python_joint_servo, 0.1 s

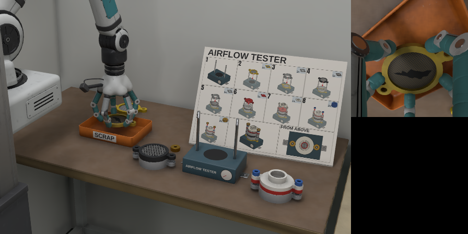R joints 11 36 122 0 22 -10, 476 -80 51, 0 0 -100, 100 -3 0, 81, tips 0 -41 146, 42 -14 146, 31 42 146, -30 43 146, -43 -13 146. Torso joints 736. Camera -783 -767 690, 85 33 -40, 37 -93 2
arm.servo_j([0.194, 0.631, 2.136, 0.009, 0.378, -0.174])
arm.gripper.move(0.081)
arm.move_thumb(0.000, -0.041, 0.146)
arm.move_index(0.042, -0.014, 0.146)
arm.move_middle(0.031, 0.042, 0.146)
arm.move_ring(-0.030, 0.043, 0.146)
arm.move_little(-0.043, -0.013, 0.146)
torso.move(0.736)

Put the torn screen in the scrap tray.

arm.servo_j([0.196, 0.688, 2.120, 0.010, 0.335, -0.177])
arm.gripper.move(0.066)
arm.move_thumb(0.000, -0.033, 0.144)
arm.move_index(0.029, -0.008, 0.143)
arm.move_middle(0.023, 0.030, 0.144)
arm.move_ring(-0.022, 0.030, 0.144)
arm.move_little(-0.030, -0.007, 0.143)
